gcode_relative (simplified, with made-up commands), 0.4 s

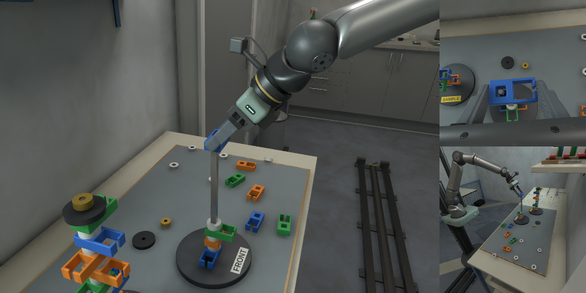R 662 227 309, 64 0 -77, -1 -100 -1, 61. Base. Camera 496 734 566, 27 -84 -46, -95 -32 2

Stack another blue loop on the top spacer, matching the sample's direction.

G91 G1 X-0.1 Y0.3 Z-7.7 A0.0 B0.0 C0.0 S51.0
